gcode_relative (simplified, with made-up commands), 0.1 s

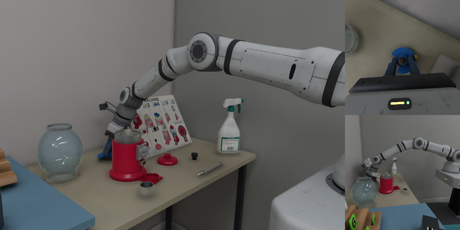R 858 111 38, 32 26 -91, 63 -77 0, 30. Camera -30 579 372, 73 -65 -19, -66 -75 3

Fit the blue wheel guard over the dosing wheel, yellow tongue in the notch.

G91 G1 X-2.0 Y0.2 Z17.4 A-0.7 B1.1 C-4.5 S22.5
